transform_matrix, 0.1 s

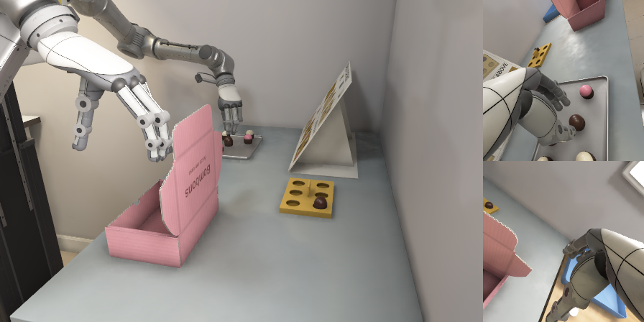R 491 -276 268, 0 0 -100, 100 0 0, 104, tips 9 -10 133, 25 112 135, 7 113 135, -11 113 131. L 413 454 63, 1 -3 -100, -57 82 -3, 36, tips 14 -25 134, 26 -76 136, 7 -77 135, -11 -44 71. Base. Camera 773 -688 431, -25 89 -38, 97 26 -2
right matrix: 0.000 1.000 -0.002 0.491 1.000 0.000 -0.001 -0.276 -0.001 -0.002 -1.000 0.268; gripper: 0.104; thumb: 0.009 -0.010 0.133; index: 0.025 0.112 0.135; middle: 0.007 0.113 0.135; ring: -0.011 0.113 0.131
left matrix: -0.821 -0.571 0.015 0.413 -0.571 0.821 -0.028 0.454 0.003 -0.031 -1.000 0.063; gripper: 0.036; thumb: 0.014 -0.025 0.134; index: 0.026 -0.076 0.136; middle: 0.007 -0.077 0.135; ring: -0.011 -0.044 0.071
base: 0.000 0.000 0.000

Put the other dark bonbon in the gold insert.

right matrix: 0.000 1.000 -0.002 0.491 1.000 0.000 0.000 -0.276 0.000 -0.002 -1.000 0.268
left matrix: -0.821 -0.571 0.015 0.413 -0.571 0.821 -0.028 0.453 0.003 -0.032 -0.999 0.059; middle: 0.007 -0.078 0.135
